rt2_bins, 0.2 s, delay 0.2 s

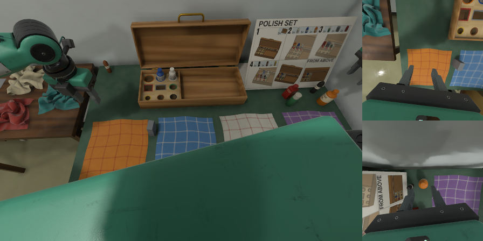R 354 -785 958, -1 -25 -97, -100 5 0, 45. L 492 202 981, 0 1 -100, -34 -94 -1, 48. Base. Head -15 62. Camera 115 -18 1408, 45 -12 -88, -26 -97 0

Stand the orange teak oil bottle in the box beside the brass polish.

0 127 128 119 128 128 128 151 128 128 128 128 128 128 143 128 128 128 128 128
